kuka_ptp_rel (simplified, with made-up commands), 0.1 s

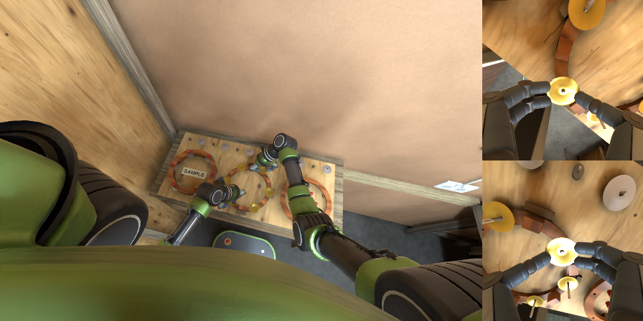R joints -20 14 72 39 -93 82, 489 3 64, 0 0 -100, 47 -88 0, 31, tips 0 -25 129, 12 24 130, -12 23 130. L joints -17 -31 115 26 -52 137, 299 115 63, 0 0 -100, 65 -76 0, 31, tips 0 25 129, 12 -25 131, -12 -23 131. Torso joints 816. Base. Camera 93 16 941, 43 11 -90, 24 -97 0

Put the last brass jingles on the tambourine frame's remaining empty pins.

R: PTP_REL {A1 0.01, A2 0.37, A3 -2.08, A4 -0.01, A5 1.30, A6 -1.08}
R: GRIP(27.1)
L: PTP_REL {A1 0.02, A2 0.37, A3 -1.77, A4 0.55, A5 1.23, A6 -0.85}
L: GRIP(16.1)
